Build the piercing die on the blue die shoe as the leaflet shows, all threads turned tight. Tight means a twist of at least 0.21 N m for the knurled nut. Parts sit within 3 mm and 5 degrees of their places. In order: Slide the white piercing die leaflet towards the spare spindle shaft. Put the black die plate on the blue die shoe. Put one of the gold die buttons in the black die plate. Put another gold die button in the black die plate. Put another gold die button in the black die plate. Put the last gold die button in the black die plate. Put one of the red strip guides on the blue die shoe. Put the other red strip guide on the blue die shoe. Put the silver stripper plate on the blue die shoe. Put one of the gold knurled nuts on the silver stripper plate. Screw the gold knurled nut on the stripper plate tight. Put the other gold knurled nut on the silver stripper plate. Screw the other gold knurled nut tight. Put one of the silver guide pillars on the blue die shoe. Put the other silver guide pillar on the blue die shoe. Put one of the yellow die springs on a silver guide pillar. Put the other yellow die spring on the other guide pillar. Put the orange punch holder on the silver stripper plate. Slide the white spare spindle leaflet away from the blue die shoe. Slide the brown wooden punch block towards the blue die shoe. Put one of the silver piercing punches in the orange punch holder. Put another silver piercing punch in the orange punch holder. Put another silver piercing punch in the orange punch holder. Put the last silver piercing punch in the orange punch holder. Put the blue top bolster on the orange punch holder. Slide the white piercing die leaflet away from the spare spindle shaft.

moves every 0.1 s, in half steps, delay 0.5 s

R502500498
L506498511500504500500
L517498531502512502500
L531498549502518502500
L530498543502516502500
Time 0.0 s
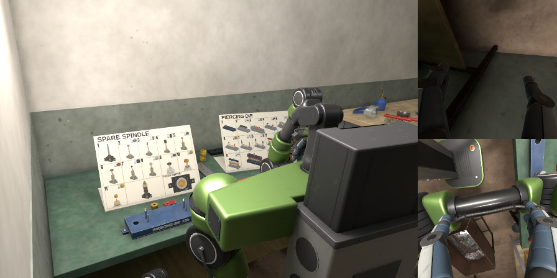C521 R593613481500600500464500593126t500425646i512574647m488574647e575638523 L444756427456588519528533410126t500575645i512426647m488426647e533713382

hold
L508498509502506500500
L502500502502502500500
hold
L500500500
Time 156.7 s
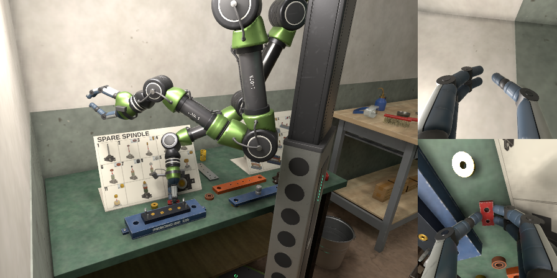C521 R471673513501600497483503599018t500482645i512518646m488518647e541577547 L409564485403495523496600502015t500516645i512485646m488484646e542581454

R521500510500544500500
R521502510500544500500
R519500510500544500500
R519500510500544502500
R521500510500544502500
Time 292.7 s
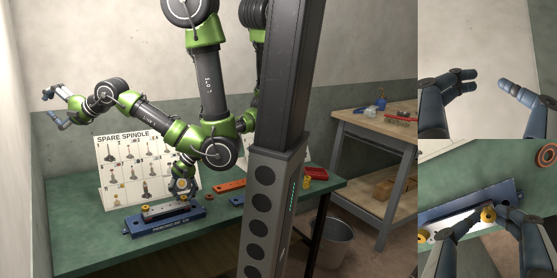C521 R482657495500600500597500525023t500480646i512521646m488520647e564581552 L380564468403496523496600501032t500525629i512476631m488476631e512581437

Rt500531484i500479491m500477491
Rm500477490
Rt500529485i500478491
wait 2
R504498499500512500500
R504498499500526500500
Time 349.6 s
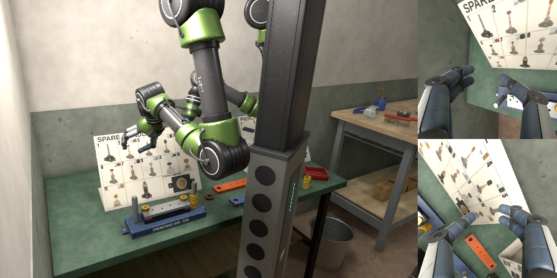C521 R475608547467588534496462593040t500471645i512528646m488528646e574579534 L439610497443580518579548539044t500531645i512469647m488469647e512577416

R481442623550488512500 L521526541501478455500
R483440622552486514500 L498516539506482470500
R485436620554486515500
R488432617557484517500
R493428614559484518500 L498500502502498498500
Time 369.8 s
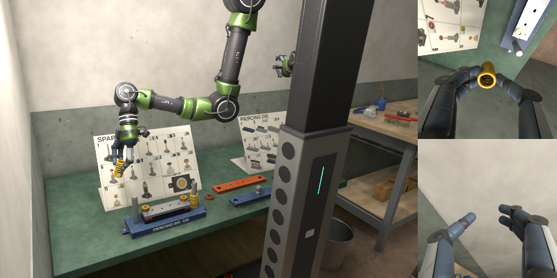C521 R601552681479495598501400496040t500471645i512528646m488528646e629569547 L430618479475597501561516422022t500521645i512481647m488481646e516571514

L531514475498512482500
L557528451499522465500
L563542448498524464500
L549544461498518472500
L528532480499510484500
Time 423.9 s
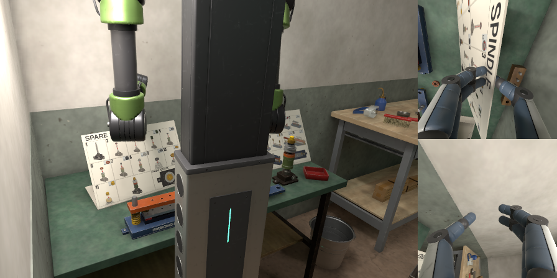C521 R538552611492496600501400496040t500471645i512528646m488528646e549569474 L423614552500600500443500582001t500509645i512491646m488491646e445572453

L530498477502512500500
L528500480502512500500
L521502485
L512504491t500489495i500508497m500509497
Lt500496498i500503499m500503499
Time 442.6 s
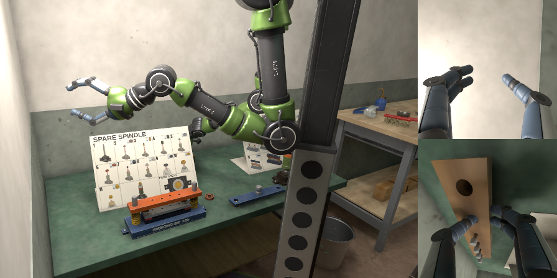C521 R469667599472596504548518414019t500477645i512514647m488512647e558572547 L415551440400496499496600500050t500535645i512467646m488467647e551569441

R504478499t500501500i500499500m500499500
R502452500t500507498i500494499m500495499
R503416503t500514495i500489497m500489497
R497396507t500503499i500498499m500498499
R472406504497496497500t500497502i500503501m500503501
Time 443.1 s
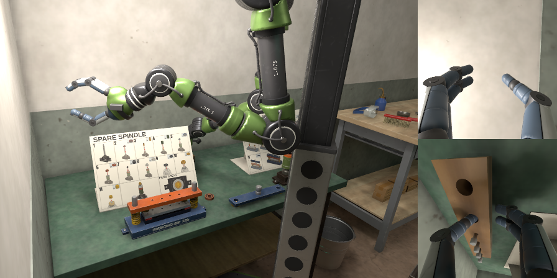C521 R469667599472596504548518414030t500475646i512522647m488522646e558572547 L415552440400496499496600500050t500535645i512467646m488467647e551569441

R440430496496490491500
R408462481496486480500i500503501
R387480469497482474500
R377484459500480471500
R375482453500478471500
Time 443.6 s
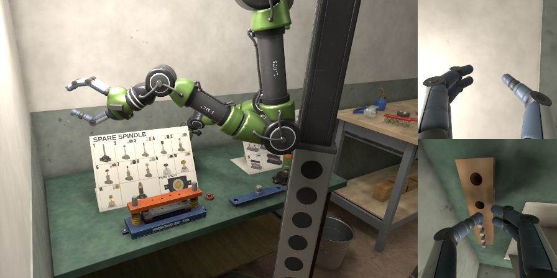C521 R469654600472596504548518414015t500483643i512516645m488516645e563572545 L415551440400496499496600500050t500535645i512467646m488467647e551569441

R379486448502476473500
R389496450501476477500
R420516462501482484500
R456532477
R485530489
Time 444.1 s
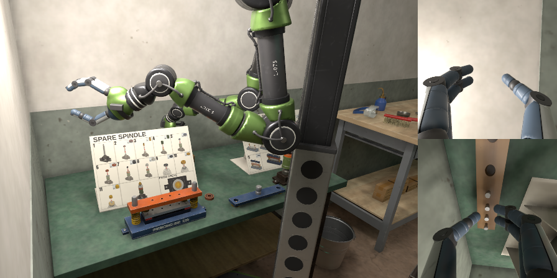C521 R449647596487599500559508420023t500479646i512520646m488520646e548571551 L415552440400496499496600500050t500535645i512467646m488467647e551569441

R497518497
hold
hold
hold
hold
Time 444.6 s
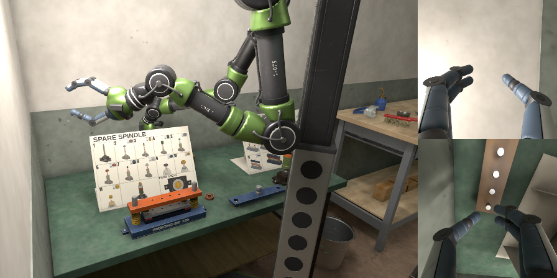C521 R431650588501600500570500428023t500479646i512520646m488520646e523564556 L415552440400496499496600500050t500535645i512467646m488467647e552569441

hold
hold
R500498502
hold
hold
hold
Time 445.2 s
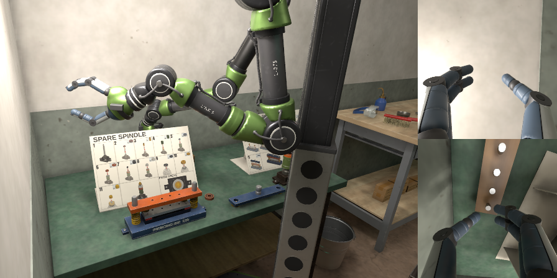C521 R431651588500600500570500428023t500479646i512520646m488520646e521563556 L415551440400496499496600500050t500535645i512467646m488467647e552569441

R502516500
R502532500
R502542500
R502542498
R502534500
R504526499
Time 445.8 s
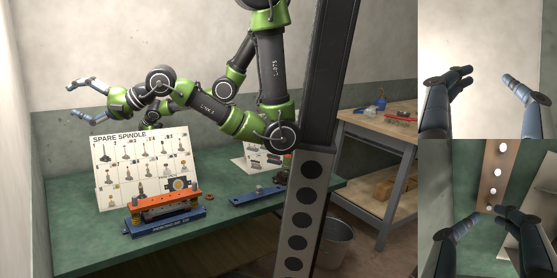C521 R431651588500600500570500428023t500479646i512520646m488520646e521563556 L415551440400496499496600500050t500535645i512467646m488467647e552569441

R504514499
hold
hold
hold
Rt500505500i500496500m500496500
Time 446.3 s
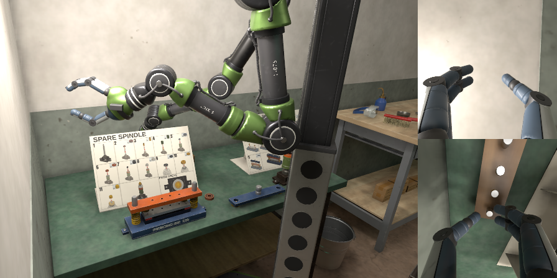C521 R431659588500600500570500428023t500479646i512520646m488520646e516561557 L415552440400496499496600500050t500535645i512467646m488467647e551569441

Rt500506500i500495500
Rt500506500m500495500
Rt500506500i500495500m500495500
Ri500495500m500495500
Rm500495500
Rt500504498i500498499m500498499
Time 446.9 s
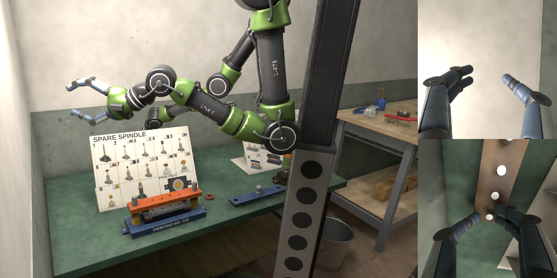C521 R431661588500600500570500428022t500480646i512519646m488519646e515560558 L415551440400496499496600500050t500535645i512467646m488467647e552569441

Rt500501500i500498500m500498500
Rt500503499
hold
Rt500503499i500498499m500498499
hold
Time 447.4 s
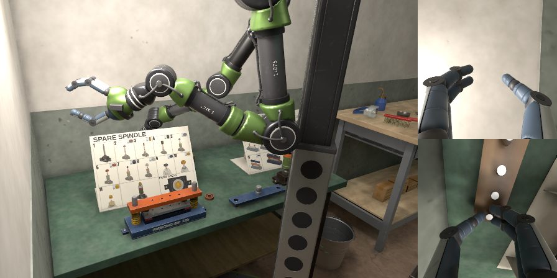C521 R431661588500600500570500428006t500488646i512512647m488512647e515560558 L415552440400496499496600500050t500535645i512467646m488467647e552569441

hold
R500482500
R500460500
R500426498502498502500i500498499
R496396493502496500500
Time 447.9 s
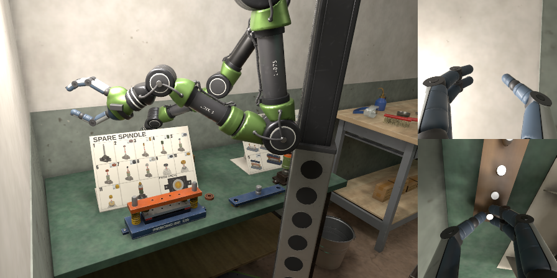C521 R431661588500600500570500428004t500490645i512511647m488511647e515560558 L415552440400496499496600500050t500535645i512467646m488467647e552569441

R491378475504490499500
R483372457505484497500
R479376439507478496500
R477378429509474496500
R483382420509470496500
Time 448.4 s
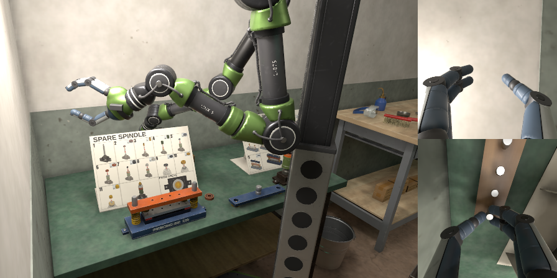C521 R430656588500600500570500428003t500490645i512511646m488510646e519562557 L415552440400496499496600500050t500535645i512467646m488467647e552569441

R490384416509470496500
R498384415507470496500
R507384417507470496500
R516382419507472496500
R524384421508472498500
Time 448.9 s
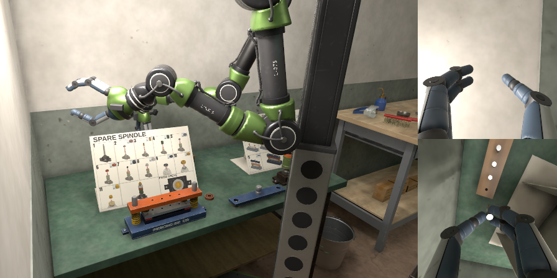C521 R427630580501600505578502437003t500490645i512511646m488510646e525565552 L415551440400496499496600500050t500535645i512467646m488467647e551569441

R534392417504474499500
R541406412502476500500
R539442396498476498500
R532480381496474499500
R526516372493472497500
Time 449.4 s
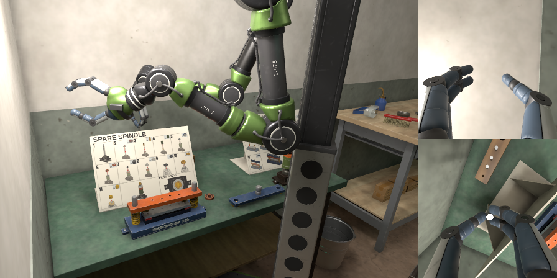C521 R426606562501599512589504455003t500490645i512511646m488510646e526566547 L415551440400496499496600500050t500535645i512467646m488467647e552569441

R523536368493470497500
R526548370491470496500
R528552371491470496500
R535556376493472495500
R539558377493472497500
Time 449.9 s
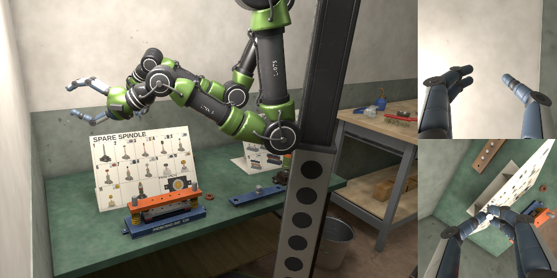C521 R432590543499599513596505473003t500490645i512511646m488510646e529567542 L415552440400496499496600500050t500535645i512467646m488467647e552569441

R545562382493472497500
R549564385493472495500
R554568390493472495500
R557570394493474495500
R561578401493476495500
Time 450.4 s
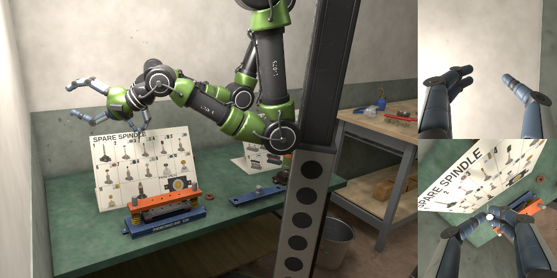C521 R437599515499600509600501493003t500490645i512511646m488510646e533568537 L415552440400496499496600500050t500535645i512467646m488467647e551569441

R561580411493478495500
R550578436493482497500
R533568462495488497500
R519546484
hold
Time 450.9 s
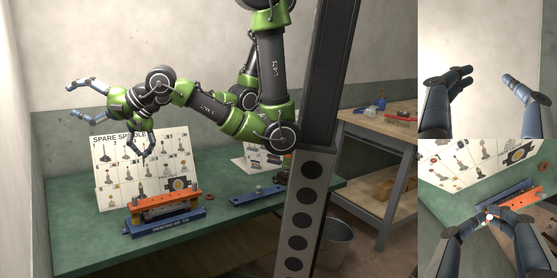C521 R446613491501600505599498514003t500490645i512511646m488510646e537568534 L415552440400496499496600500050t500535645i512467646m488467647e551569441

R504506499
hold
hold
hold
hold
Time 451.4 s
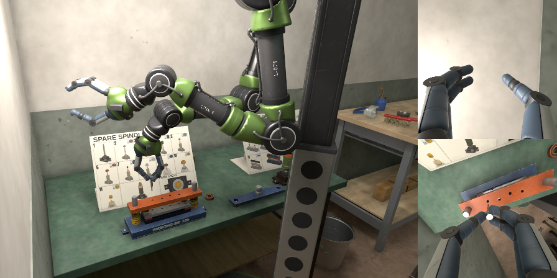C521 R455628478504600502597496525003t500490645i512511646m488510646e539569532 L415552439400496499496600500050t500535645i512467646m488467647e551569441

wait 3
R502514502498500500500
R502526502
R503530503498500500500
R500524502
R500516502
R502512500
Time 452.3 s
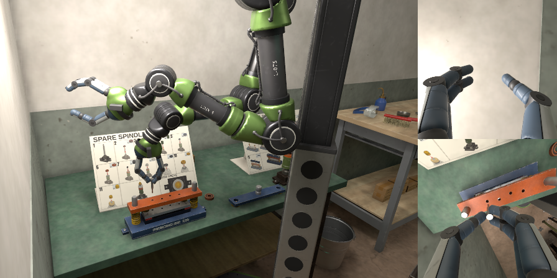C521 R455629478504600502597496525003t500490645i512511646m488510646e539569532 L415552440400496499496600500050t500535645i512467646m488467647e551569441

R502510502
R504512501
R502512502
R502510502
R502506500
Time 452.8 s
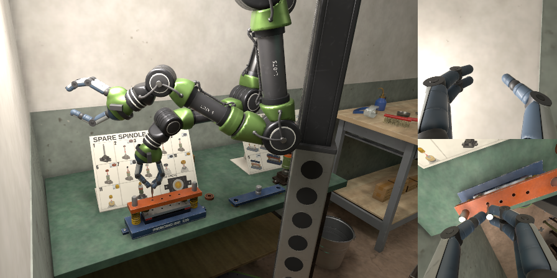C521 R455635478504600501597496525003t500490645i512511646m488510646e539569532 L415552440400496499496600500050t500535645i512467646m488467647e551569441

hold
hold
hold
R502510502
R502522502
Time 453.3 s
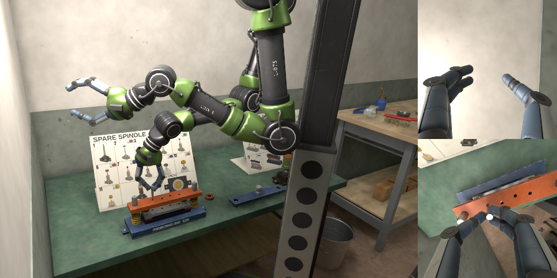C521 R455637478504600501597496525003t500490645i512511646m488510646e539569532 L415552440400496499496600500050t500535645i512467646m488467647e551569441

R502532502
R500534502
R502534502
R502532502
R502526502
R502518502
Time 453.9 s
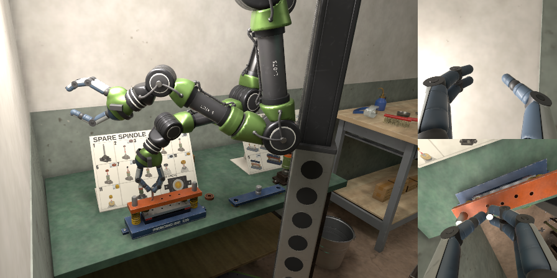C521 R455639478504600501597496525003t500490645i512511646m488510646e539568532 L415552440400496499496600500050t500535645i512467646m488467647e551569441

R502510502
hold
hold
hold
Rt500501500i500499500m500499500
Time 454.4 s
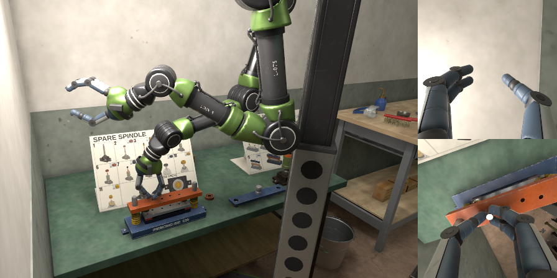C521 R455646478504600501597496525003t500490645i512511646m488510646e538568531 L415552440400496499496600500050t500535645i512467646m488467647e551569441

Rt500499500i500499500m500499500
Rt500498500i500502500m500502500
Rt500497500i500503500m500503500
Rt500496500i500504500m500505500
Rt500492500i500506500m500507500
Rt500491500i500504500m500504500
